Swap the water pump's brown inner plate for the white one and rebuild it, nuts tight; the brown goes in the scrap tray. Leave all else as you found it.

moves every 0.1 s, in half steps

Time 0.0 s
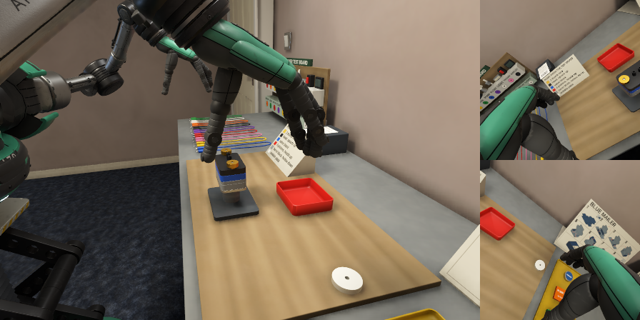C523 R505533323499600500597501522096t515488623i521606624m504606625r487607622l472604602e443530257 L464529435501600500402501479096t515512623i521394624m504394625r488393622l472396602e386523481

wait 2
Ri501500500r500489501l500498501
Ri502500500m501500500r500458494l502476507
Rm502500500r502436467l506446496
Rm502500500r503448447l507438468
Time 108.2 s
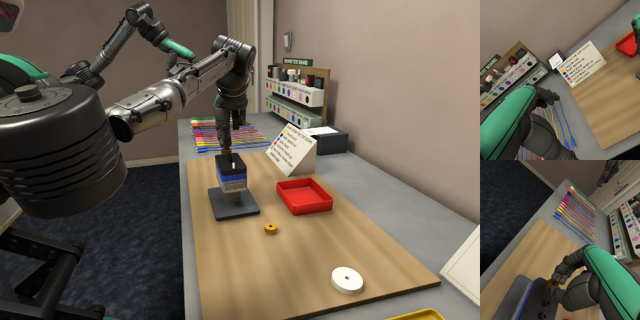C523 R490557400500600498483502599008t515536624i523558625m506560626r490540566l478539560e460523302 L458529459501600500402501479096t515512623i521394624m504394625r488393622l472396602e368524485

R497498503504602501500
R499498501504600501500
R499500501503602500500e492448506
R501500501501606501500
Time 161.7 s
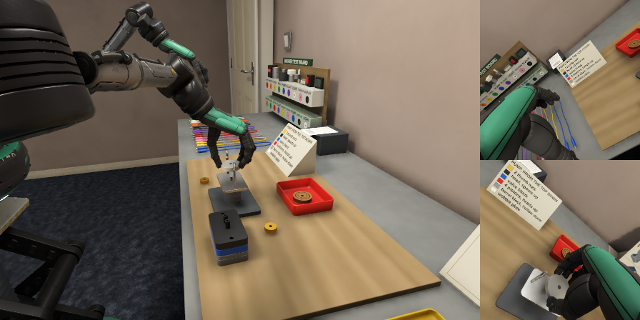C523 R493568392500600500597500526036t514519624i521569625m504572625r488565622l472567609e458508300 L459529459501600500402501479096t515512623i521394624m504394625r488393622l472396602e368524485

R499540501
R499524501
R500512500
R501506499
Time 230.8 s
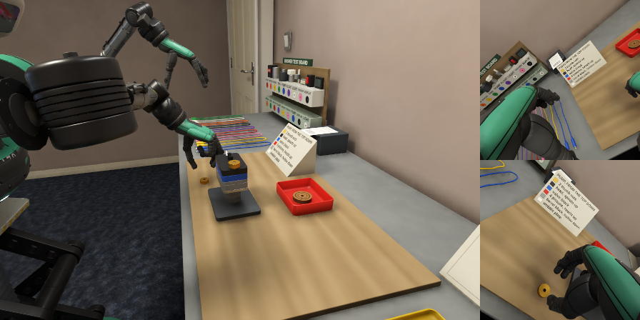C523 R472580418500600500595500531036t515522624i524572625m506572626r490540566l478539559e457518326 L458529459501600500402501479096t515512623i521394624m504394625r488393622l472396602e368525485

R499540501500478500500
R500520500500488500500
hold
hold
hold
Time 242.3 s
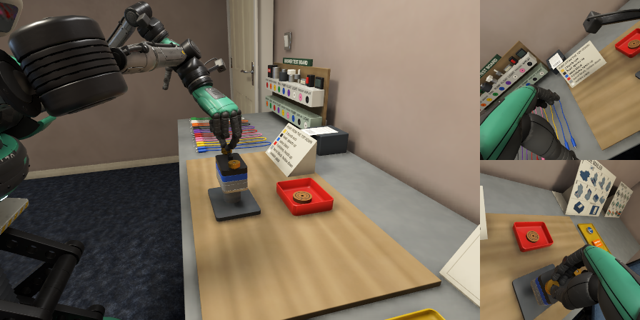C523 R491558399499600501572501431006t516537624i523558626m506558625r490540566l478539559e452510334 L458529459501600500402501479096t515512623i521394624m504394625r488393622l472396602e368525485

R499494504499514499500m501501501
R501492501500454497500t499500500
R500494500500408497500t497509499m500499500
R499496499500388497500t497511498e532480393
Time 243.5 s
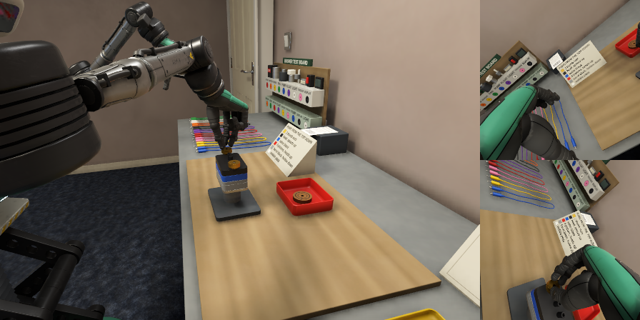C523 R489557400500600499553501585008t515536624i523558626m506558626r490540566l478539559e459516297 L458529459501600500402501479096t515512623i521394624m504394625r488393622l472396602e368525485

R500500500501394501500
R500500500501392501500
R499500499500388500500
R499500499500392500500
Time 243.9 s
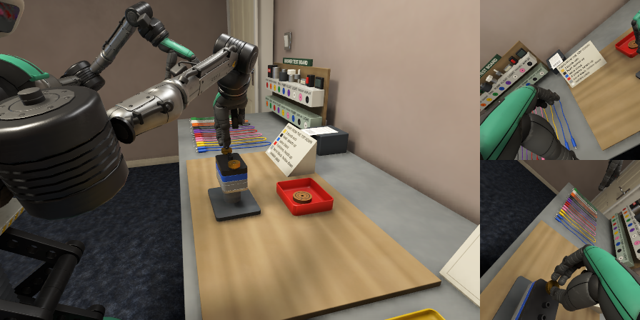C523 R489557400500600499479501598008t515536624i523558626m506558626r490540566l478539559e460525307 L458529459501600500402501479096t515512623i521394624m504394625r488393622l472396602e368525485

R497500500500398500500
R497504500500416500500
R497512500499452499500
R501520499499494499500e499500504
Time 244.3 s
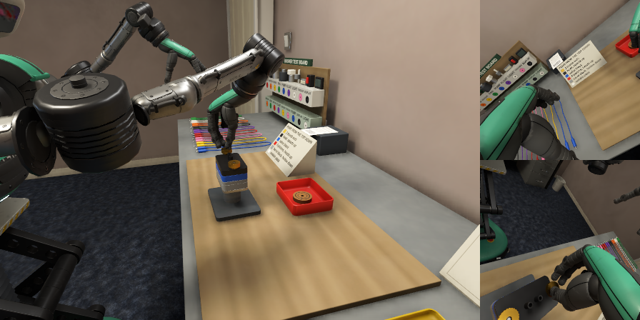C523 R489557400499600501423499563008t515536624i523558626m506558626r490540566l478539559e457524327 L458529459501600500402501479096t515512623i521394624m504394625r488393622l472396602e368525485

R503516497499544499500e519512433
R503516497499580499500e526522393
R504516498500602500500m500499499e519516381
R503516500501612501500t502498502e508498389
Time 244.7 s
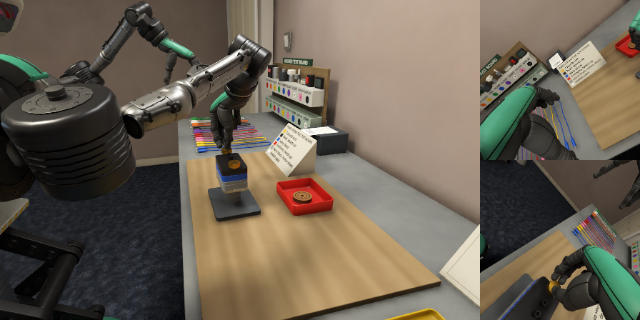C523 R489558400501600499459501591006t514538623i523558626m507560626r490540566l478539559e460525310 L458529459501600500402501479096t515512623i521394624m504394625r488393622l472396602e368525485

R501516499501612501500e500480409
R501516499501606501500t502497502m500496499e495468435
R500516500501602501500t502495501m499495498e493460461
R500516500503602500500t503494501e494462486
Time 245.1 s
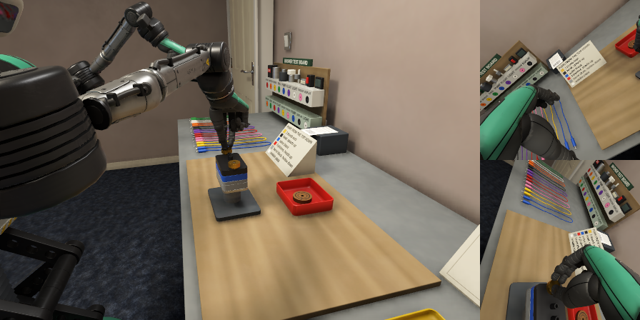C523 R489558400500600499534501594005t514539624i523558626m507561627r490540566l478539559e460518297 L458529459501600500402501479096t515512623i521394624m504394625r488393622l472396602e368525485

R500518500503604500500m499494497e498478511
R499516499501610501500t503493502e500486538
R499516499500614500500m500494497e499484565
R499516499500616500500t502492502m500493497e494478582
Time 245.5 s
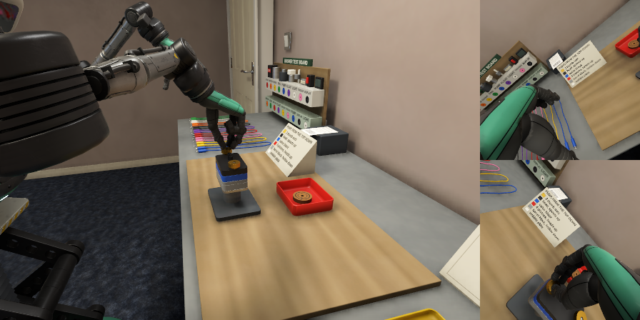C523 R490558400499600500590500543005t515539623i523558626m506561626r490540566l478539559e459513304 L458529459501600500402501479096t515512623i521394624m504394625r488393622l472396602e368525485

R497516500500616500500t502491503m500492497e487480598
R497516500500618500500e479484607
R497516500499618499500t501490503e472498611
R497516500497616500500m499491496e467514611
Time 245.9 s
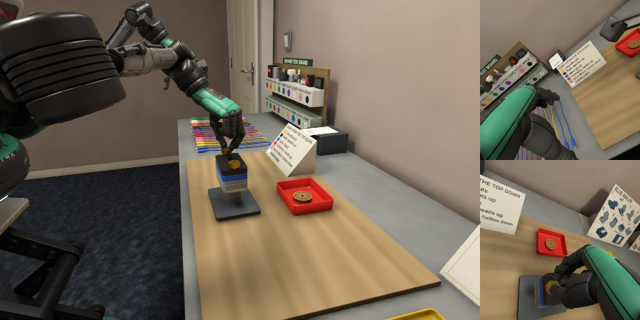C523 R491558400500600501592501462006t516538624i523558626m507560626r490540566l478539559e455509324 L458529459501600500402501479096t515512623i521394624m504394625r488393622l472396602e368525485

R496514502497602500500t500489502e463520600
R494502503499560499500t499489502e475510562
R496494504499522499500t499489502m500491496
R496492502t498489502
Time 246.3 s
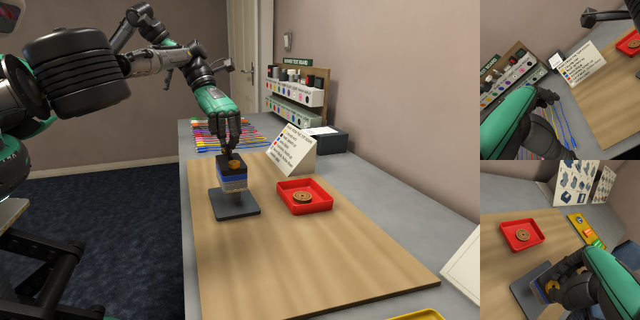C523 R491558400499600500565501424013t516530626i523558626m506557625r490540566l478539559e450511337 L459529459500600500402500479096t515512623i521394624m504394625r488393622l472396602e368525485

Rt499503499m500494497
R500498500t499507499m500504502
Rm500507503
Rt500505499
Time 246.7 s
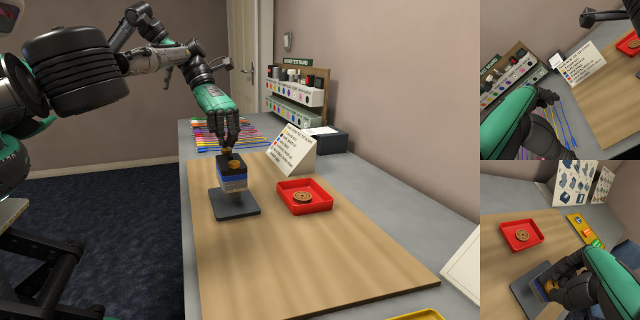C523 R490557400500600500565500424008t515534625i523558626m506555624r490540566l478539559e450511338 L458529459501600500402501479096t515512623i521394624m504394625r488393622l472396602e368525485

Rt500502499
R500500500500498500500
R500500500500466500500
R501500501500422500500
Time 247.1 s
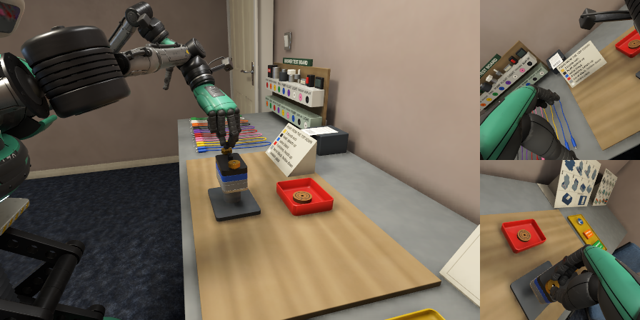C523 R490557400500600500567500425007t515536624i523558626m506558625r490540566l478539559e451510336 L458529459501600500402501479096t515512623i521394624m504394625r488393622l472396602e368525485

R501498499500394500500
R500498497500386500500e529486390
R499498499501384499500
R499498501500384500500
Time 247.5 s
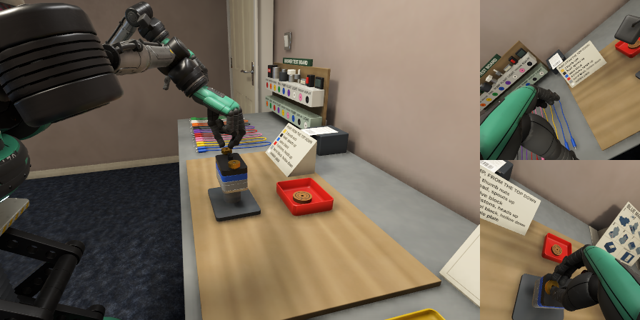C523 R490557400500600500600500502007t515536624i523558626m506558625r490540566l478539559e457508314 L458529459501600500402501479096t515512623i521394624m504394625r488393622l472396602e368525485

R499500501500386500500e513528408
R500500500500386500500
R499500499500388500500
R500500497501392501500e505540463
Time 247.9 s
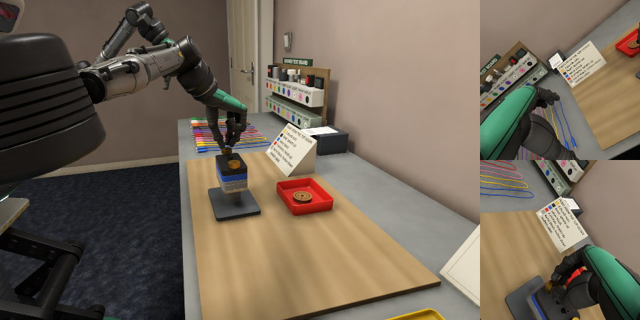C523 R490557400500600499567501574007t515536624i523558626m506558625r490540566l478539559e459515299 L458529459501600500402501479096t515512623i521394624m504394625r488393622l472396602e368525485

R501500499501394501500
R500500500501394501500
R500500500501394501500
R497500500499390501500
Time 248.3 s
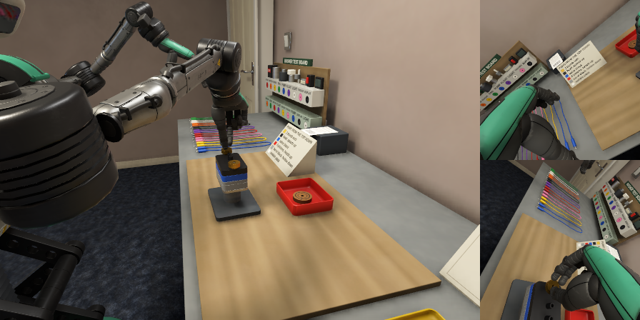C523 R490557400500600499497501600007t515536624i523558626m506558625r490540566l478539559e461524301 L458529459501600500402501479096t515512623i521394624m504394625r488393622l472396602e368525485

R497500500500390500500
R497500500500396500500
R499502499500404500500
R497508500500436500500
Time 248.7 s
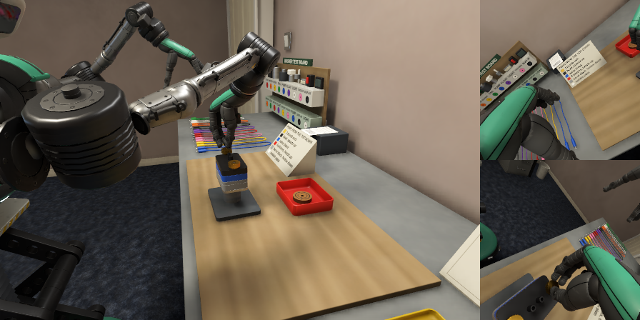C523 R490557400500600501430500571007t515536624i523558626m506558625r490540566l478539559e458525322 L459529459501600500402501479096t515512623i521394624m504394625r488393622l472396602e368525485

R497518500e490492534
R503518497497526497500
R503516497497568500500
R504516498499596501500
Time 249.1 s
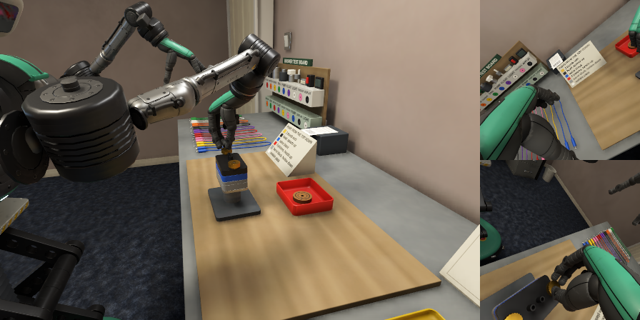C523 R489558400501600500437500578006t513537624i523558626m506558625r490540566l478539559e459525318 L458529459501600500402501479096t515512623i521394624m504394625r488393622l472396602e368525485

R503516500500608500500t502499501e512506382
R501516501500612500500e503486398
R500516500501610501500e496474422
R500516500503604500500t502496502e494466451
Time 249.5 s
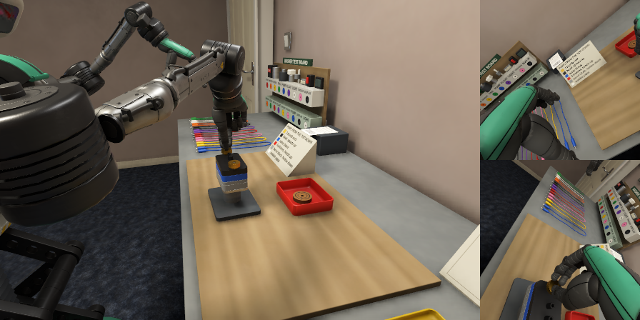C523 R489558400500600499510501600005t514538624i523558626m506558625r490540566l478539559e460522299 L458529459501600500402501479096t515512623i521394624m504394625r488393622l472396602e368525485

R500516500503602500500e494460478
R500516503501602501500t503495502e494458503
R500516503501606501500t503494502e495460528
R500516503503612500500t503493502e496466554
